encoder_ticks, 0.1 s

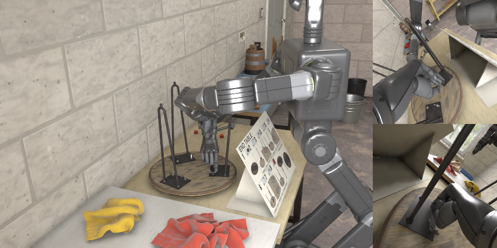R joints 29 39 -58 94 98 -49 -67, 344 -60 45, -7 31 -95, 4 95 31, 0, tips 21 44 80, 17 48 124, 6 44 74, -10 40 66, -22 38 60. L joints 96 34 -110 99 134 -56 -69, 362 45 234, -11 -2 -99, 44 90 -7, 7, tips 15 -31 124, 16 -63 125, 6 -43 74, -10 -40 66, -21 -40 60. Torso joints 333. Base. Camera 380 1360 818, 5 -93 -37, -100 -4 -4
2377,2496,1389,3115,3158,1485,1290,0,21,44,80,17,48,124,6,44,74,-10,40,66,-22,38,60,3138,2432,798,3175,3568,1416,1257,7,15,-31,124,16,-63,125,6,-43,74,-10,-40,66,-21,-40,60,333,0,0,2048

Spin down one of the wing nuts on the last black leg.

2384,2470,1375,3115,3130,1495,1320,0,21,45,80,17,46,124,6,43,75,-10,40,67,-22,38,61,3137,2431,798,3173,3568,1415,1256,7,15,-30,124,15,-63,125,6,-43,74,-10,-40,66,-21,-40,60,333,0,0,2048
